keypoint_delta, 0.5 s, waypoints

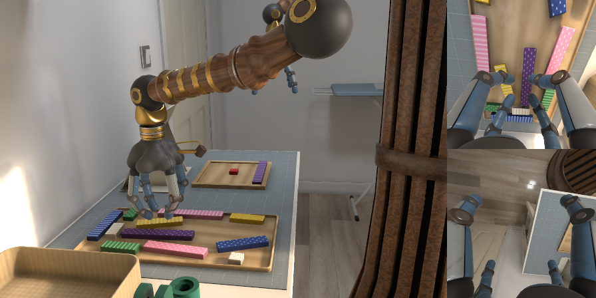R 194 242 1653, 0 100 0, -74 0 -67, 195, tips 0 -110 179, 109 0 179, 0 109 179, -109 0 179. L -171 416 904, 1 100 0, 64 -1 -77, 46, tips 0 33 179, 33 0 179, 0 -33 179, -33 0 179. Base. Camera 490, -1 29 96, 100 4 0

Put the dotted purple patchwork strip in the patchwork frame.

R500500500t500500500m500500500 L489514484497501494498501506t500500500i501500500m500500500r500500500 B500500500
